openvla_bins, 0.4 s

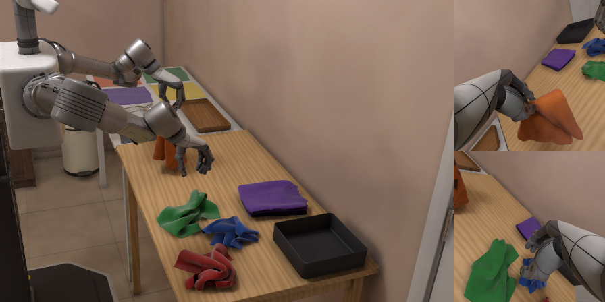R -109 58 1625, -4 89 45, 83 -22 52, 39, tips 14 23 134, 25 78 135, 7 78 135, -12 79 131. L -201 -159 1919, 1 90 44, -100 -2 5, 0, tips 18 -45 133, 26 -62 136, 6 -60 134, -11 -56 131. Base. Camera 1747, 4 -90 -44

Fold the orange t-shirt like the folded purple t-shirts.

128 128 128 128 128 128 96 128 128 128 128 128 128 128 128 128 128 128 128 113 143 103 129 98 114 0 128 128 128 128 128 128 128 128 128 128 128 128 128 128 128
